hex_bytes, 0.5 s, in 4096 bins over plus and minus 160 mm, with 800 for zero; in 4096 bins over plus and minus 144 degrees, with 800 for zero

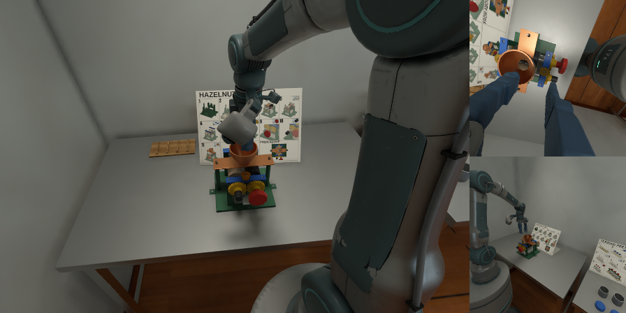R 24 427 519, -1 100 -1, 9 -1 -100, 50. Base. Camera 713, -1 67 74, 100 2 0

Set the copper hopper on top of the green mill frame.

8038267CF80080080071C800800800
